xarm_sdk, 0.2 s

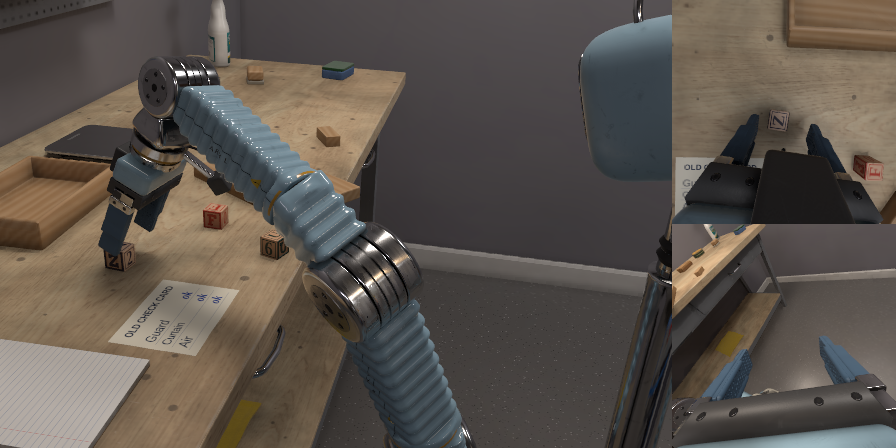R 341 -263 961, 68 50 -54, 49 -85 -16, 94. L 101 638 951, 5 40 -92, 99 -13 0, 69. Camera -676 207 1366, 89 17 -42, 21 -98 4
right.set_servo_cartesian([341.1, -262.7, 961.1, -163.3, -55.8, 16.0])
right.set_gripper_position(850)
left.set_servo_cartesian([100.7, 637.7, 951.1, -179.9, -23.7, 82.5])
left.set_gripper_position(624)

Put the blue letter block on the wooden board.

right.set_servo_cartesian([341.3, -262.8, 961.1, -163.2, -55.8, 15.9])
left.set_servo_cartesian([99.8, 639.5, 951.0, -179.9, -23.9, 82.6])
